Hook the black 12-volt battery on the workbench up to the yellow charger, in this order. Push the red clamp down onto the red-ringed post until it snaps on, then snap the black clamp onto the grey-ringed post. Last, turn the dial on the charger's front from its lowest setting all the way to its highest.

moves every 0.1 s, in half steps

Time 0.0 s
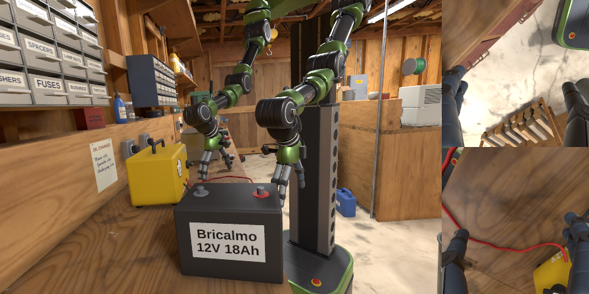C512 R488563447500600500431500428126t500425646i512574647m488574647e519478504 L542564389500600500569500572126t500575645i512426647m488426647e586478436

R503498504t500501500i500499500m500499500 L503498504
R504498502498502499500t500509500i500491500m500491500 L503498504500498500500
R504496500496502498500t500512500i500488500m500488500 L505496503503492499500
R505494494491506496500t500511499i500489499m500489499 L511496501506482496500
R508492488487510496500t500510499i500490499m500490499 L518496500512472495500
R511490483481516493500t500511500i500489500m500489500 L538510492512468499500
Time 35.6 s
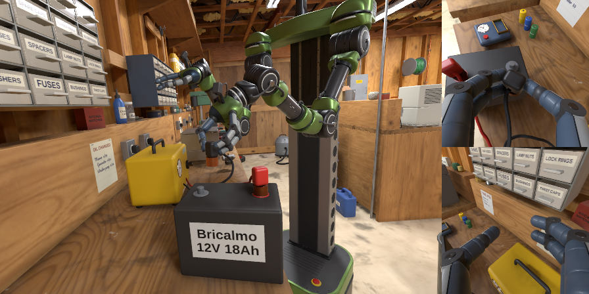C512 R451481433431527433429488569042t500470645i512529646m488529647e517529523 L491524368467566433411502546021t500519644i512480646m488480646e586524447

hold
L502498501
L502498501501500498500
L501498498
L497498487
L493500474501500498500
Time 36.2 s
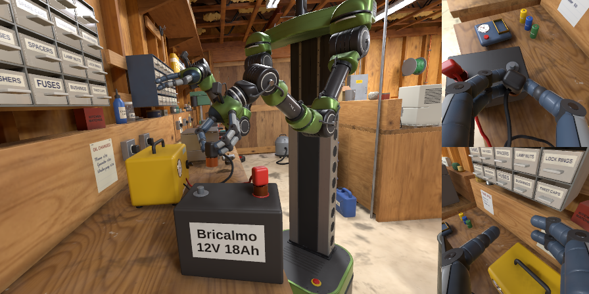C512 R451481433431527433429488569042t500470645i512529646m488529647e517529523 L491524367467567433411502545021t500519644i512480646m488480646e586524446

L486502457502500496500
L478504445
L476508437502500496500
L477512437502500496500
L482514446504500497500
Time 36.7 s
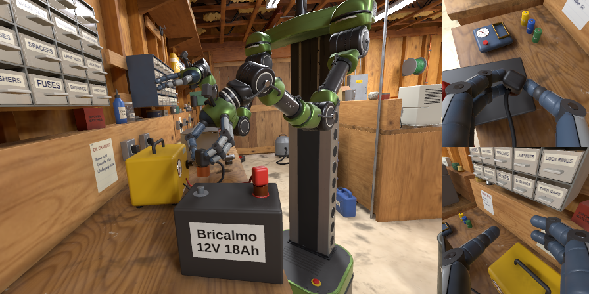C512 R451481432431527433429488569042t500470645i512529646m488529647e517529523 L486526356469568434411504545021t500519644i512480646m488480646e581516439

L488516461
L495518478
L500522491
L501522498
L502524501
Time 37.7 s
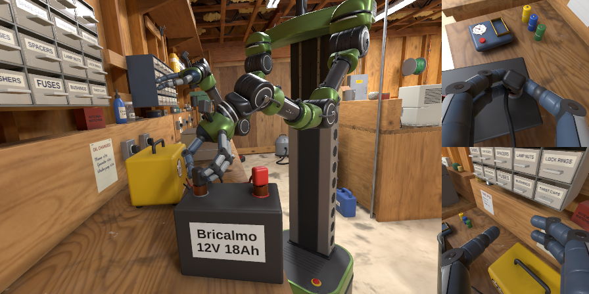C512 R451481433431527433429488569042t500470645i512529646m488529647e517529523 L485534352469568434411503545021t500519644i512480646m488480646e581514437

hold
L503516499
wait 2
L501508498t500482492i500516494m500515495
L502504501t500497499i500503499m500503499
L502502501t500501500i500499500m500499500
Lt500502500i500498500m500497500
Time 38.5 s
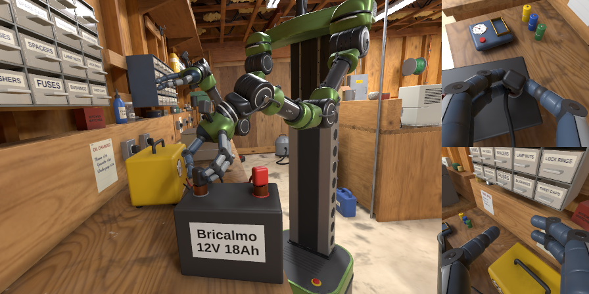C512 R451481433431527433429488569042t500470645i512529646m488529647e516529523 L485534352469569434411503545024t500520644i512478647m488479646e581514437

Lt500503500i500497500m500496500
Lt500506501i500493500m500493501
Lt500509501m500491501
L502496501t500507501m500492501
L504488504m500497501
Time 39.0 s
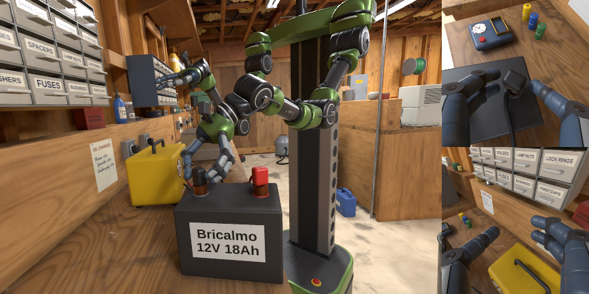C512 R451481432431527433429488569042t500470645i512529646m488529647e517529523 L485534352470569435411504545041t500529645i512471647m488471646e581514437

L504478509497500501500
L509456518m500501500
L512434530499500502500t500497501i500505500m500505500
L518406549504504509500t500496501m500506500
L522392573508512520500t500495500i500505500
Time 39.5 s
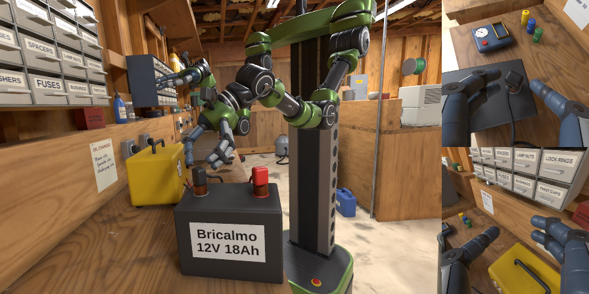C512 R451481433431527433429488569042t500470645i512529646m488529647e517529523 L486525356468568434411502546037t500528646i512474647m488473647e581516439

L516424606514524534500t500496499i500503499m500503499
L506472637520534546500t500489497i500509498m500508498
L499520656523540552500t500496499i500503499m500503499
L495548663527540554500t500493498i500506499m500506499
L497562664529536550500t500505502i500496501m500497501
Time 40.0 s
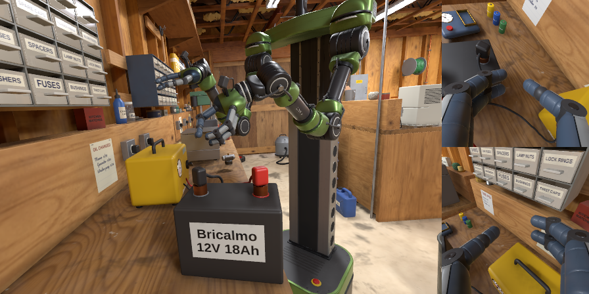C512 R451481433431527433429488569042t500470645i512529646m488529647e517529523 L487519381438562452426473561022t500519644i512481645m488480646e592528448

L500570663532534547500i500496501m500497501
L504574663533532541500
L507578662535530537500
L509580658537530534500
L509582658538530532500
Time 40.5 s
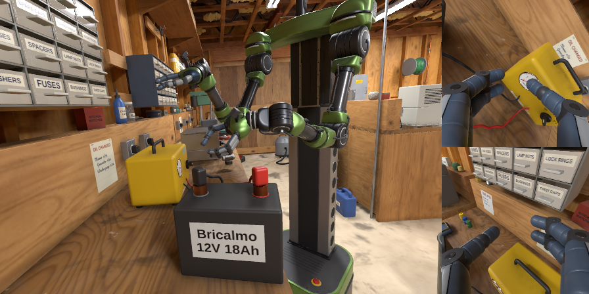C512 R451481433431527433429488569042t500470645i512529646m488529647e517529523 L486534414415549481452441565030t500524646i512477646m488477646e608539465

L508582656537532529500
L504580654536532527500
L499572642534532526500
L494560624530530526500
L490542589524524523500
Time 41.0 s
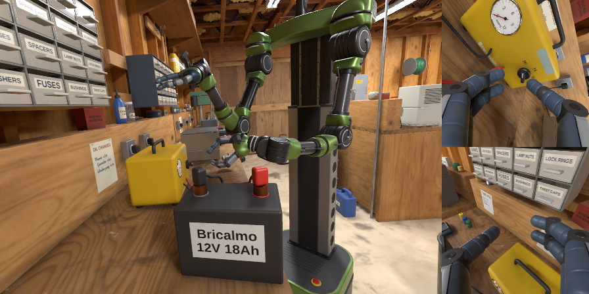C512 R451481433431527433429488569042t500470645i512529646m488529647e516529523 L486549444406533511478420555030t500524646i512477646m488477646e616543474

L488526552518516518500
L490512524512510512500
hold
hold
hold
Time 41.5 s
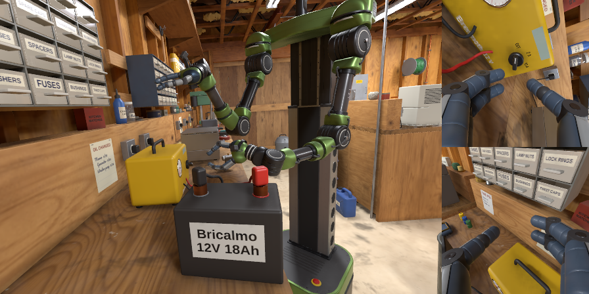C512 R451481433431527433429488569042t500470645i512529646m488529647e516529523 L484552451405524520489414550030t500524646i512477646m488477646e614542473

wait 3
L503498499
hold
L503498499
hold
hold
L492502503t500498499m500501500
L480504504t500493498i500504499m500504499
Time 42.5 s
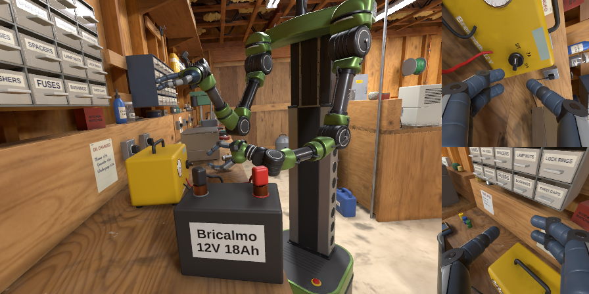C512 R451481433431527433429488569042t500470645i512529646m488529647e517529523 L484552451405524520489414550029t500523645i512477646m488478646e614542473

L458510508t500498499i500501500m500501500
L441514511t500494498i500505499m500505499
L431516513t500501501i500502501m500501501
L433516514t500498500i500502500m500502500
L442514514t500503501i500499500m500499500
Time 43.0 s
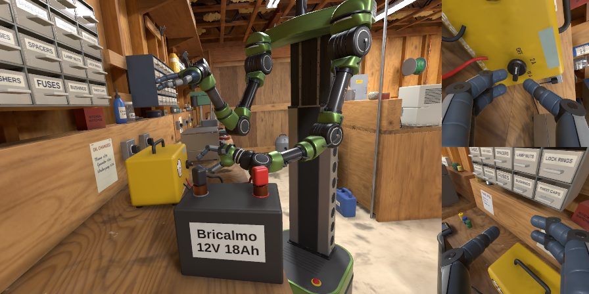C512 R451481433431527433429488569042t500470645i512529646m488529647e517529523 L472555453405524521489414549021t500519645i512481646m488481646e604539470

L454510513t500498501i500503500m500504500
L467506508t500497501i500504501
L479502507m500504500
L489502504t500495500i500505500m500505500
Lt500495500i500506500
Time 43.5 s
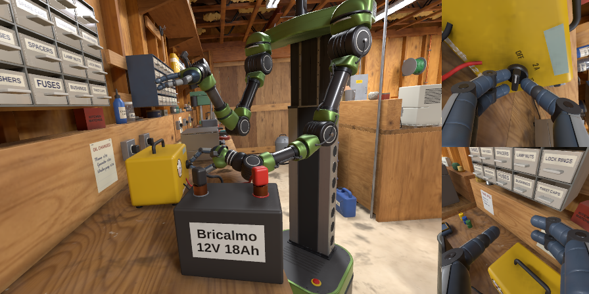C512 R451481433431527433429488569042t500470645i512529646m488529647e517529523 L466557454405524520489414550012t500515646i512486647m488486646e598537468

Lt500495500i500506500m500504500
Lt500495500i500506500m500505500
Lt500500499i500506499m500505500
Lt500496498i500504498m500501499
Lt500490496i500507497m500505498
L502496501494500499500t500484493i500510495m500508495
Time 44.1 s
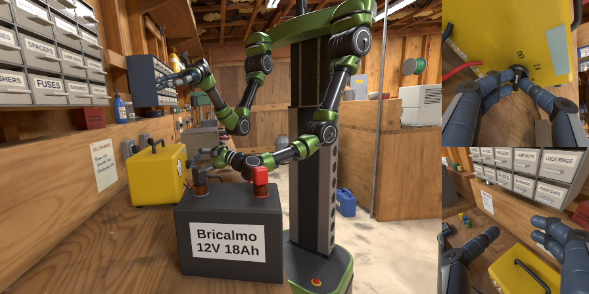C512 R451481433431527433429488569042t500470645i512529646m488529647e517529523 L466557454405524520489414550006t500513646i512490647m488489647e597537468

L502498501483500498500t500483493i500512495m500510496
L501498503464500500500t500485493m500510496
L501498503446500500500m500510496
L501498503431500499500
L503498504420500498500
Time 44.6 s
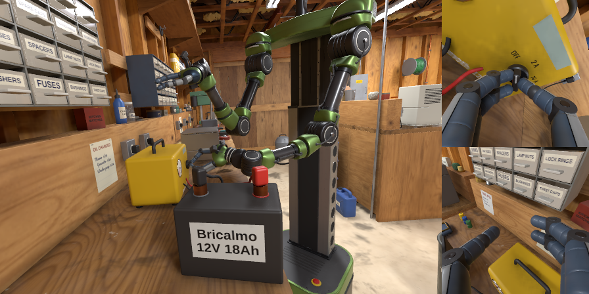C512 R451481433431527433429488569042t500470645i512529646m488529647e517529523 L466557454405529513488429569005t500511645i512490647m488490646e599537469

L502498505416500498500
L502498505414500498500
L502500505414500498500
L503500504412502497500
L501500503412502497500
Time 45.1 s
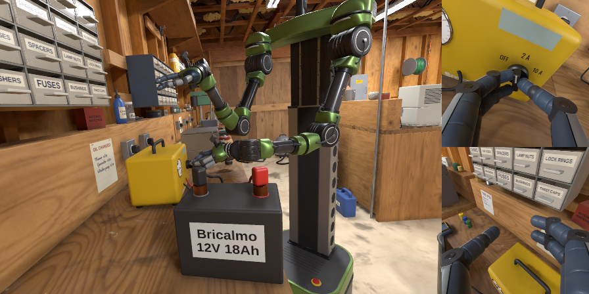C512 R451481433431527433429488569042t500470645i512529646m488529647e517529523 L466556455405532495488479597004t500511645i512490647m488490646e601539472

L501502503412500497500
L501502503411500498500
L501502503411500498500
L502502501412500497500
L502504501412500497500
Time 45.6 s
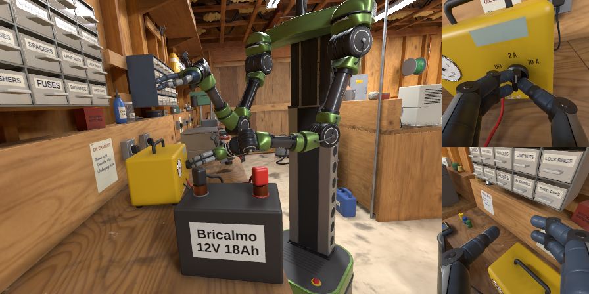C512 R451481433431527433429488569042t500470645i512529646m488529647e516529523 L466557455406524477488538592004t500511645i512490647m488490646e604540475

L502504501412500497500
L502504501414500498500
L503504499419500498500
L503504499425500498500
L503502499441500497500
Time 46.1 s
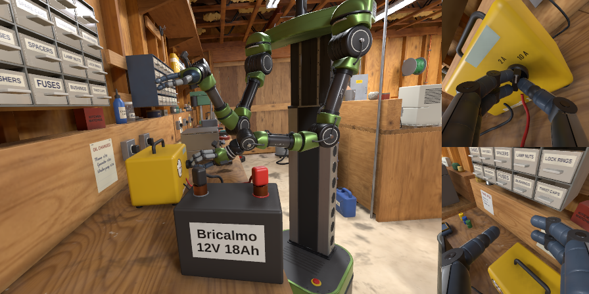C512 R451481433431527433429488569042t500470645i512529646m488529647e516529523 L466557455406509468488582556004t500511645i512490647m488490646e605541479

L503502499456500498500
hold
hold
Li500514494
hold
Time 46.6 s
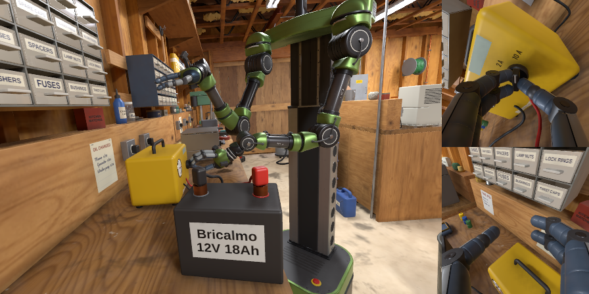C512 R451481433431527433429488569042t500470645i512529646m488529647e516529522 L466557455406503467489591539004t500511645i512489647m488491646e606541480

hold
L504500497504500500500t500493497i500508497m500504498
L505500498512500499500t500501500i500501500m500501500
L505498498513498500500t500501500i500499500m500499500
L509498500515498501500t500502500i500497500m500497500
L516498504t500503500i500496500m500496500
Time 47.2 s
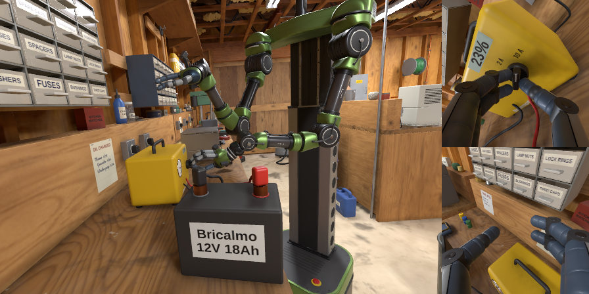C512 R451481433431527433429488569042t500470645i512529646m488529647e516529523 L466557455406505466489589544008t500514645i512487648m488489646e606541479

L529496510506500501500t500508500i500492500m500492500
L554492518t500507500i500493499m500493500
L577484525i500496499m500494500
L594474527
L596464523
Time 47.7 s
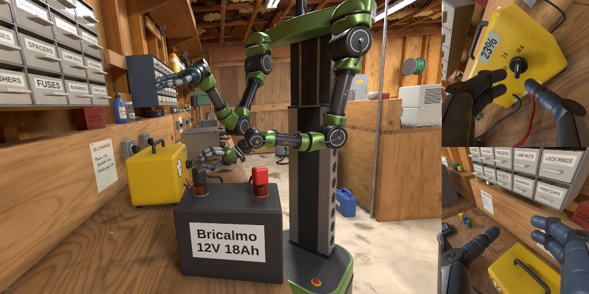C512 R451481433431527433429488569042t500470645i512529646m488529647e516529523 L477555458406506466489588546024t500521645i512480647m488481646e617543481

L581466516
L560472510
L535482506500500500500
hold
hold
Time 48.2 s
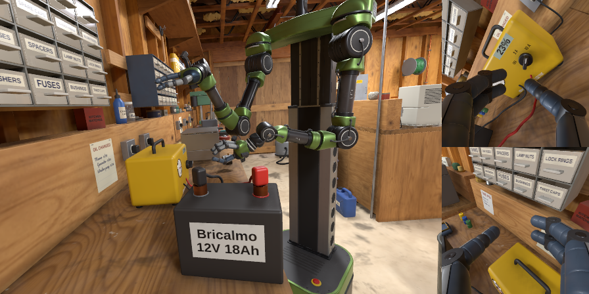C512 R451481433431527433429488569042t500470645i512529646m488529647e516529523 L488550460406506466489588547024t500521645i512480647m488480646e627544483

hold
hold
hold
hold
hold
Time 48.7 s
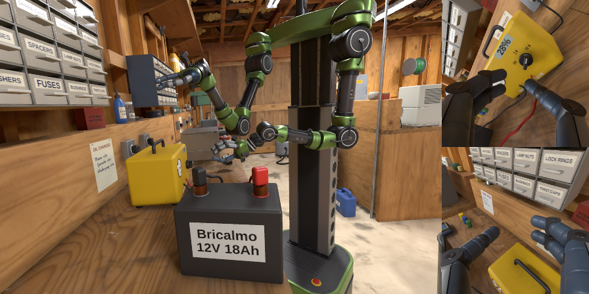C512 R451481433431527433429488569042t500470645i512529646m488529647e516529523 L488550460406506466489588547024t500521645i512480647m488480646e627544483

hold
hold
hold
hold
hold
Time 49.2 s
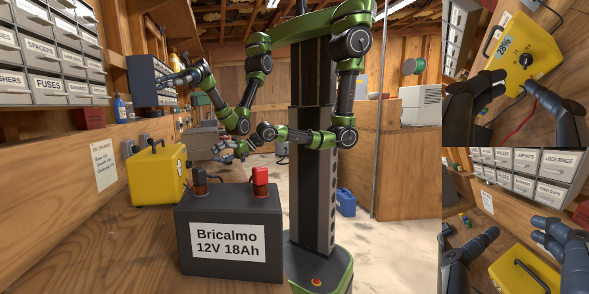C512 R451481433431527433429488569042t500470645i512529646m488529647e516529523 L488550460406506466489588547024t500521645i512480647m488480646e627544483

done
